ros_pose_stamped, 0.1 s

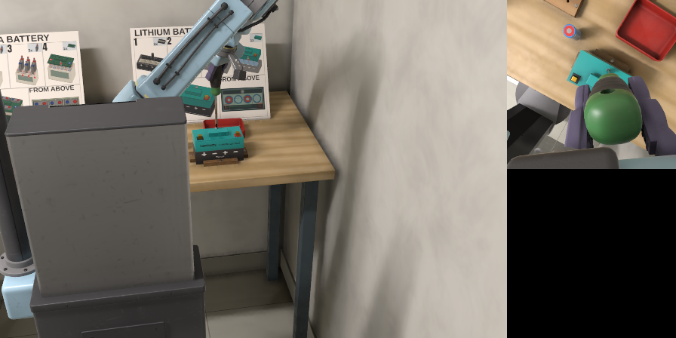R 470 -246 241, 34 29 -89, 64 -77 -1, 31. Camera -1031 -73 835, 85 -16 -50, -18 -98 1
pose: {position: {x: 0.4703, y: -0.2464, z: 0.2411}, orientation: {x: -0.915, y: -0.331, z: -0.215, w: 0.083}}
gripper: {position: 0.0310}

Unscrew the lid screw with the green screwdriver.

pose: {position: {x: 0.4661, y: -0.2517, z: 0.2391}, orientation: {x: -0.833, y: -0.503, z: -0.195, w: 0.123}}
gripper: {position: 0.0180}
